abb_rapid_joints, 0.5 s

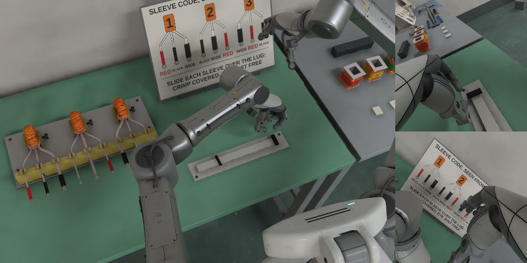R joints 68 76 -29 102 -104 93 -143, 599 -314 306, 0 0 -100, 100 0 0, 104, tips 9 -10 133, 25 112 135, 7 113 135, -11 113 131. L joints 82 2 -66 70 100 -64 -16, 510 -292 50, -26 5 -96, 14 99 1, 9, tips 17 -33 122, 18 -69 123, 7 -47 80, -11 -44 71. Torso joints 640. Base. Camera 8 316 1211, 44 -30 -85, -49 -87 6
T_ROB_R: MoveAbsJ [67.6,75.5,-29.3,101.9,-103.9,92.8,-142.6], vmax, fine, tool0;
T_ROB_R: g_MoveTo 103.7;
T_ROB_R: Set_thumb [8.8,-10.0,133.1];
T_ROB_R: Set_index [24.9,112.2,134.9];
T_ROB_R: Set_middle [6.5,112.7,135.3];
T_ROB_R: Set_ring [-11.4,113.1,131.3];
T_ROB_L: MoveAbsJ [82.4,1.8,-65.8,70.4,100.1,-63.6,-16.0], vmax, fine, tool0;
T_ROB_L: g_MoveTo 8.7;
T_ROB_L: Set_thumb [16.8,-33.0,121.9];
T_ROB_L: Set_index [18.1,-68.5,123.4];
T_ROB_L: Set_middle [7.1,-47.3,79.8];
T_ROB_L: Set_ring [-10.8,-43.5,71.0];
Set_torso [639.8];
Set_base [0.0,0.0,0.0];

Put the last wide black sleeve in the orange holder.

T_ROB_L: MoveAbsJ [82.8,-0.3,-65.6,68.1,99.4,-63.1,-16.3], vmax, fine, tool0;
T_ROB_L: g_MoveTo 8.2;
T_ROB_L: Set_thumb [16.5,-32.7,121.9];
T_ROB_L: Set_index [17.7,-67.8,123.2];
T_ROB_L: Set_middle [7.1,-47.4,80.1];
T_ROB_L: Set_ring [-10.8,-43.3,70.9];
